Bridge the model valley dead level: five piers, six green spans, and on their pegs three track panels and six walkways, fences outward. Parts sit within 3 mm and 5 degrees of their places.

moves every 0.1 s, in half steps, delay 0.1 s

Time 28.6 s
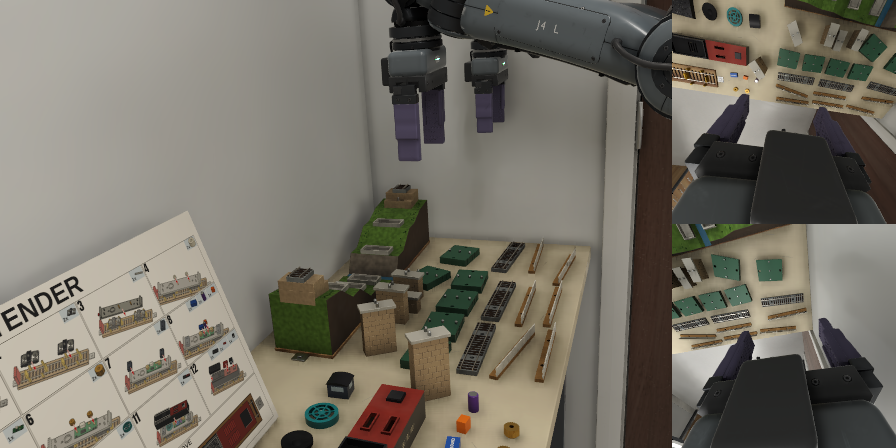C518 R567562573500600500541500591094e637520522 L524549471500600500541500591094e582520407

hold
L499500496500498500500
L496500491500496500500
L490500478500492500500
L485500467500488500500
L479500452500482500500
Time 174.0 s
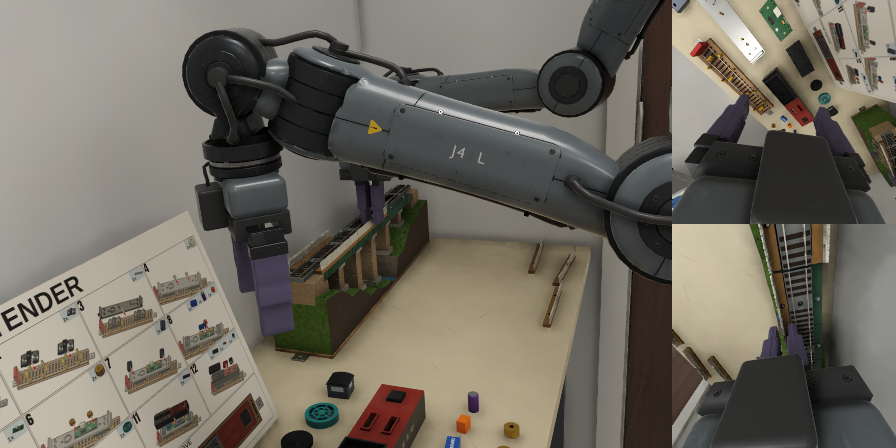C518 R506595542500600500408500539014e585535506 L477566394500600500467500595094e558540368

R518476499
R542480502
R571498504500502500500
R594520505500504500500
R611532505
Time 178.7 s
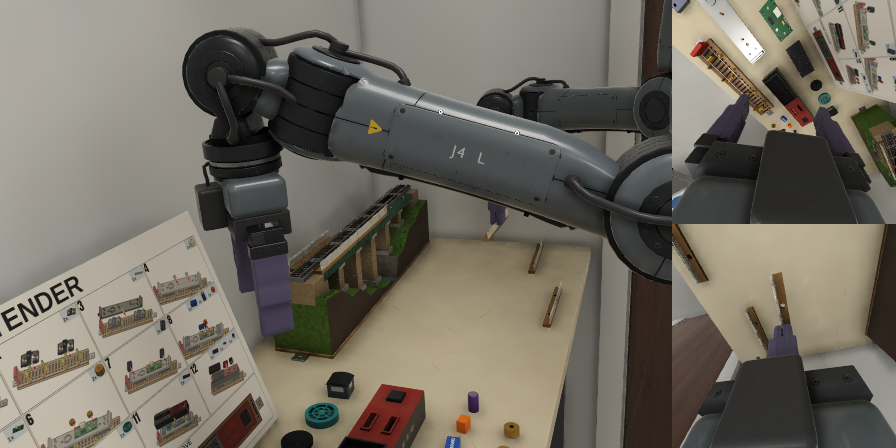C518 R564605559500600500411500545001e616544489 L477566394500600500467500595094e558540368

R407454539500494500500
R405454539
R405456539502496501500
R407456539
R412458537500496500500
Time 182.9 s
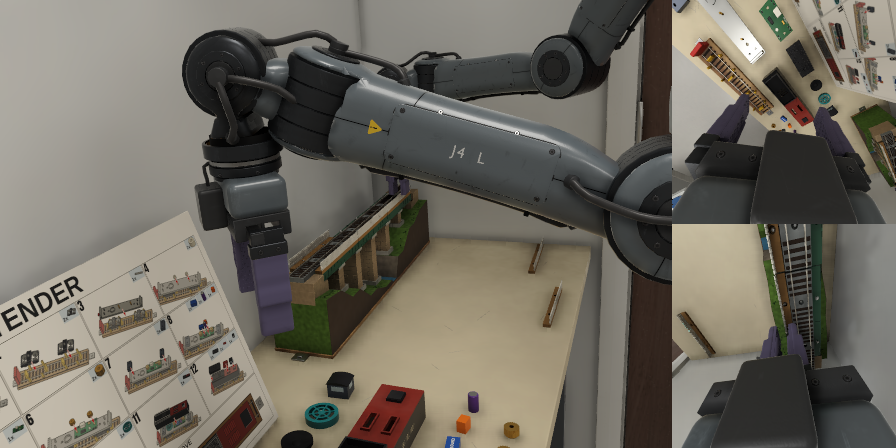C518 R522592576500600500407500538014e588530520 L477566394500600500467500595094e558540368

R553508441
R567526425500502500500
R575534415
R576536412
R576538412
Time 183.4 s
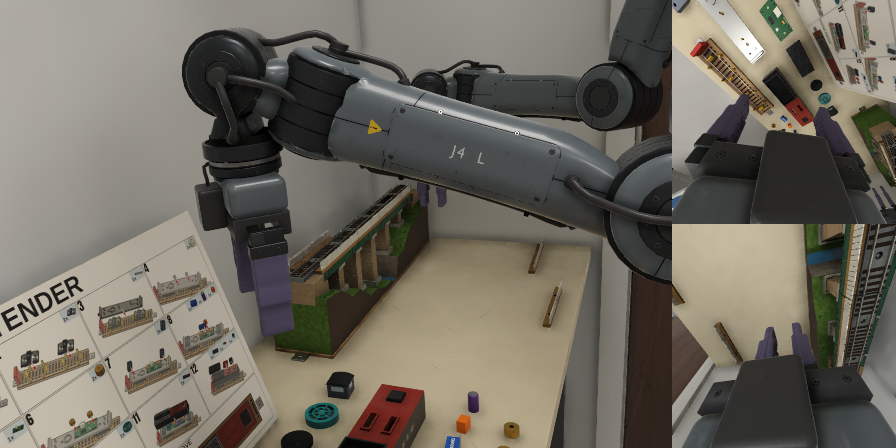C518 R538596556499600500408499539024e599541500 L477566394500600500467500595094e558540368

R576538412
R576538412500502498500
R577536414
R577536414
R575538413
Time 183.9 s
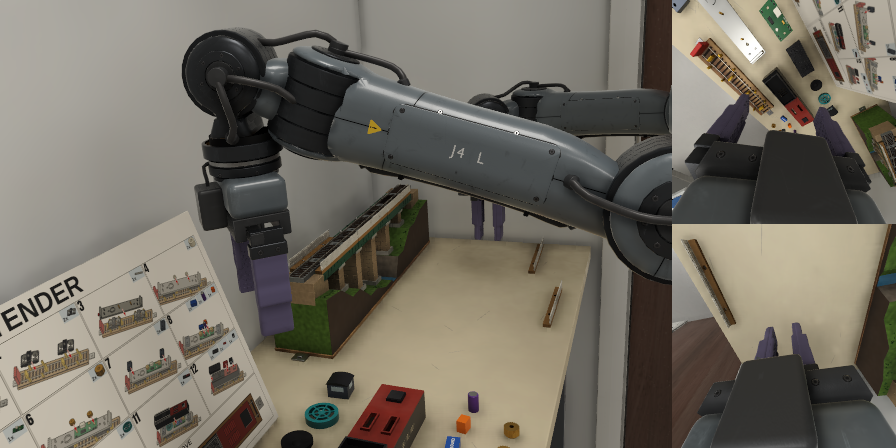C518 R560606532500600501408500540024e623544479 L477566394500600500467500595094e558540368

R575536415
R571536422
R557536434498502500500
R539534453
R520530474
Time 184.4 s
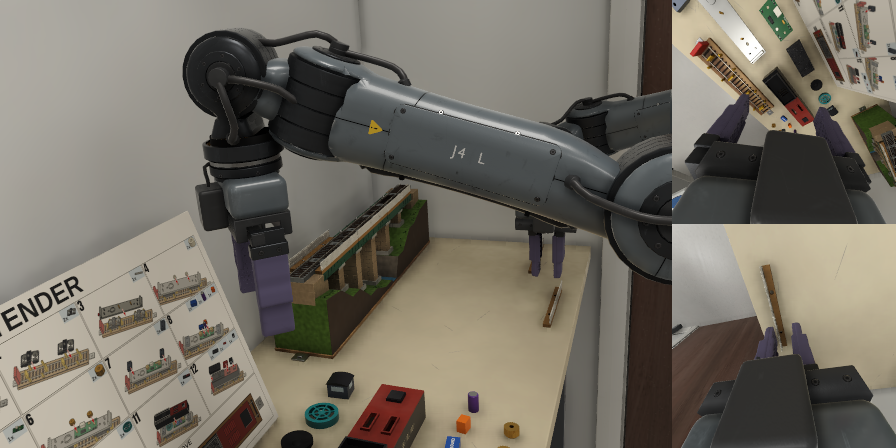C518 R578616511501600500409500540024e653537478 L477566394500600500467500595094e558540368

R508522492
R501510498
hold
hold
hold
R500504500
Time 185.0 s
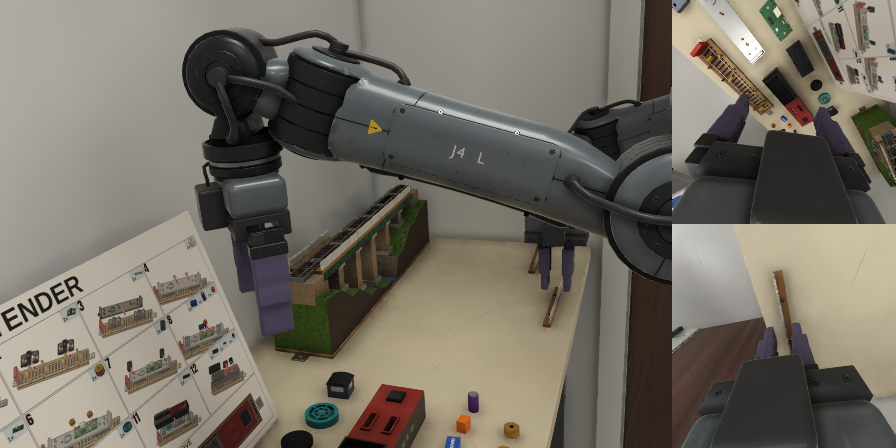C518 R580620508500600500409500541024e658535483 L477566394500600500467500595094e558540368

R500508500
R498514500
R498518500
R500520500
R500520500
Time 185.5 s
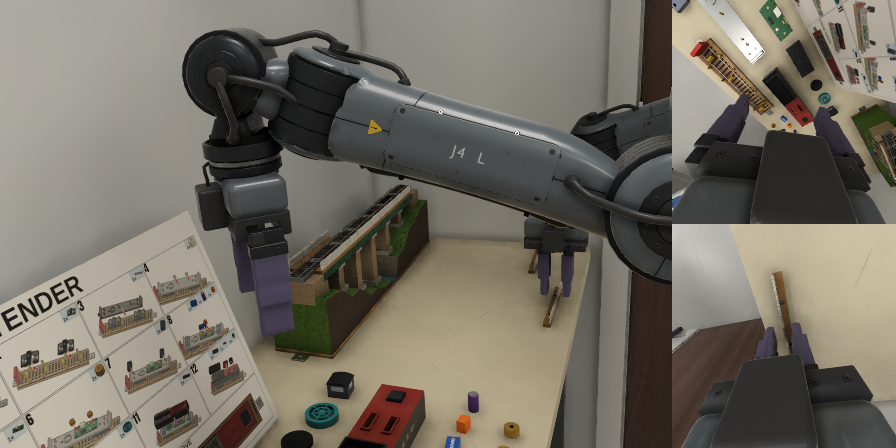C518 R580623508500600500409500540024e658535486 L477566394500600500467500595094e558540368

R500516500
R500508502500500500476
hold
R500502500
hold
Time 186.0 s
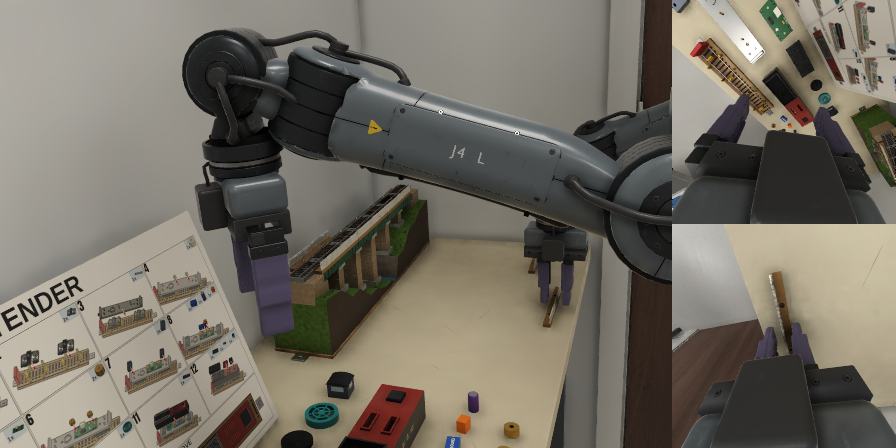C518 R580626509500600500409500540024e658536489 L477566394500600500467500595094e558540368

hold
hold
R500498500
R500488500
R496476501500502500500
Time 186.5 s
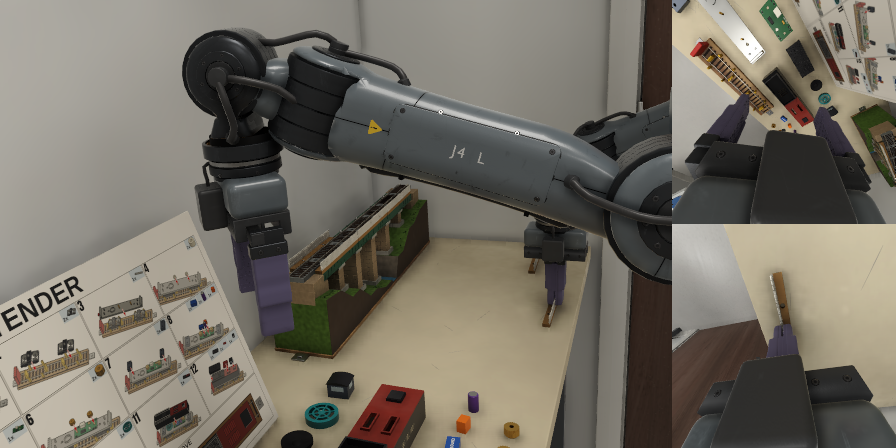C518 R580626508500600500409500540001e658536489 L477566394500600500467500595094e558540368

R478464510500514500500
R457454519500526500500
R441452526500542500500
R433456530500556500500
R432458532502562500500
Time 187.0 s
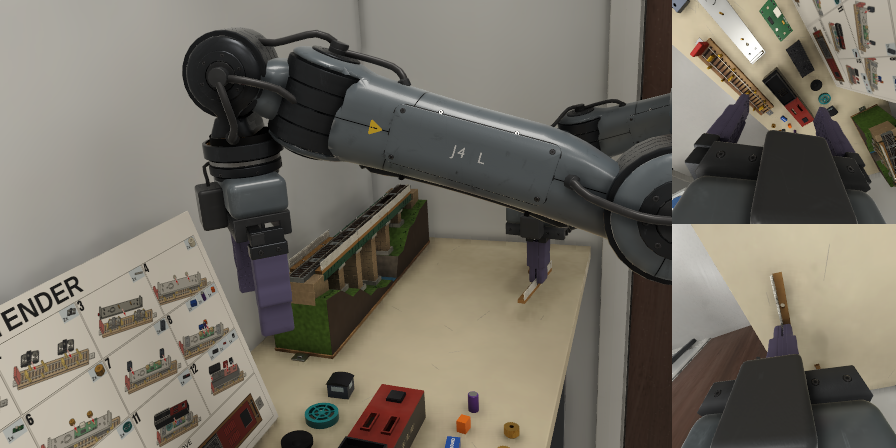C518 R571616512500600500419500558001e649539478 L477566394500600500467500595094e558540368

R434460532502564500500
R437464529500566500500
R441466526500566500500
R442468525500566500500
R445470527500568500500
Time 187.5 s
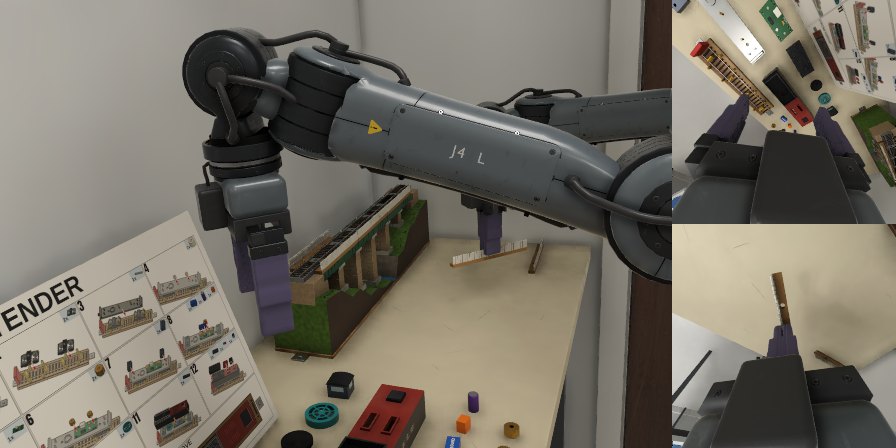C518 R555606520500600500462500593001e631543477 L477566394500600500467500595094e558540368

R447468526502568500500
R446468524502566500500
R448470524500566500500
R446470524500568500500
R448472524500568500500
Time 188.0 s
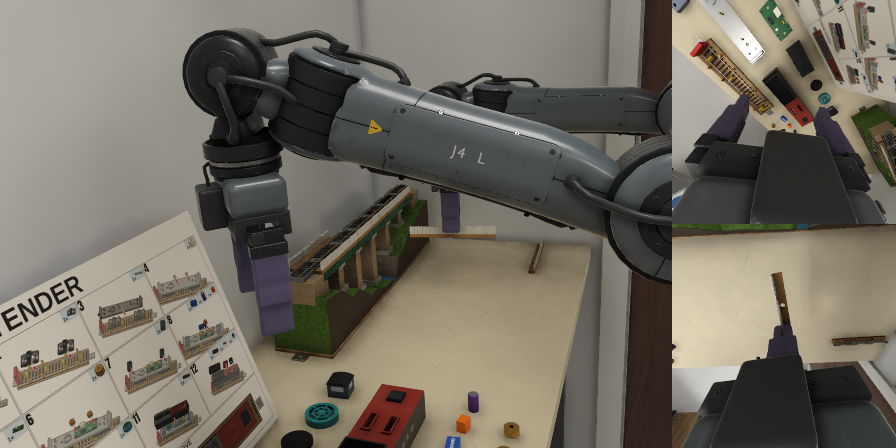C518 R538597527500600500533500595001e618545485 L477566394500600500467500595094e558540368

R446472524500568500500
R446474524500566500500
R445476527500566502500
R444480525500568502500
R444482525500568500500
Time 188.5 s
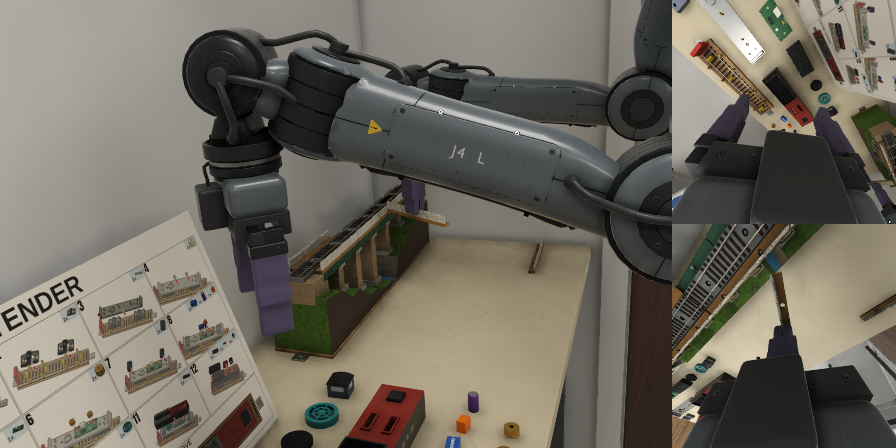C518 R523589534500600500584500555001e604543495 L477566394500600500467500595094e558540368

R441486526500568500500
R435488529500566500500
R432492532500564500500
R430494533500562502500
R435500529500552502500
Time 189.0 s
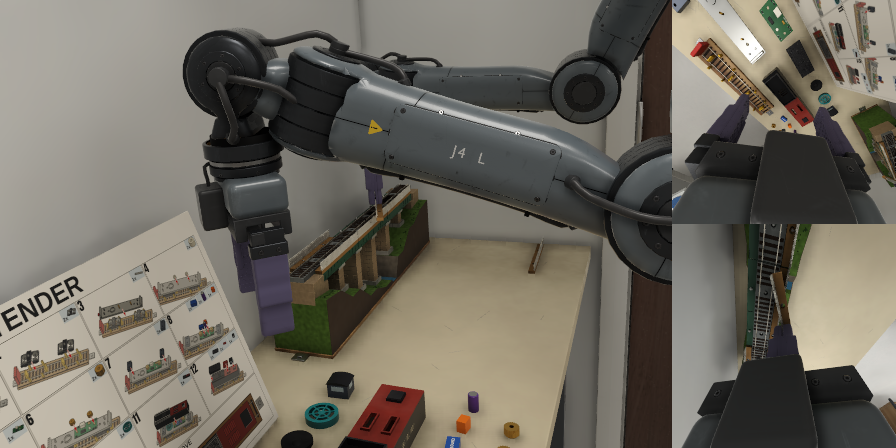C518 R506586542500600500600500492001e586535504 L477566394500600500467500595094e558540368

R444508525500540500500
R463516516502522500500
R483518506502508501500
R498514500
R500504500500500500500
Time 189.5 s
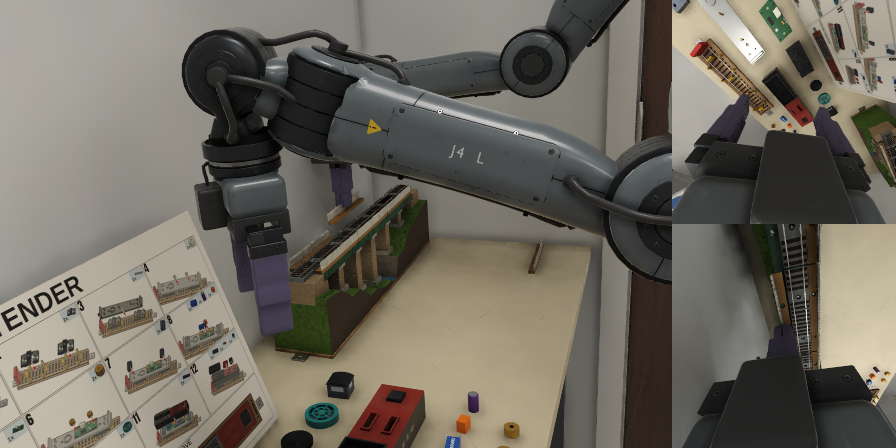C518 R494588548500600500592500461001e571526506 L477566394500600500467500595094e558540368

hold
hold
R500502500
R500506502
R500512500
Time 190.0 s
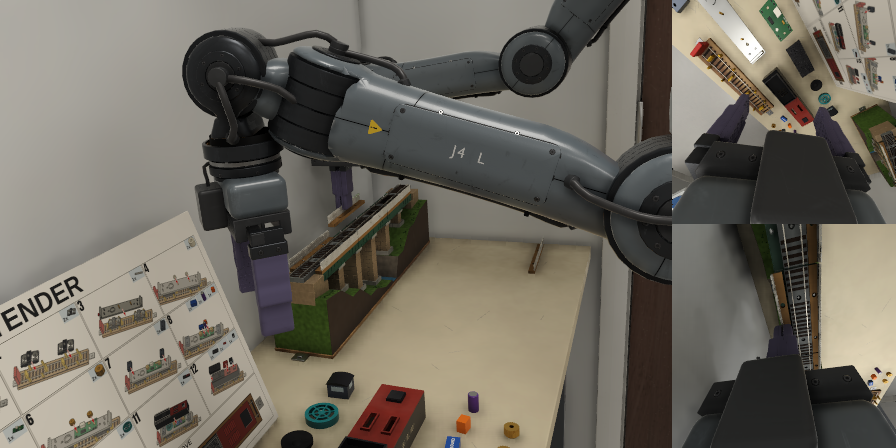C518 R494589548500600500592500461001e570526505 L477566394500600500467500595094e558540368

R500514498
R500514498500502500500
R500512500
R500512500
R500512500
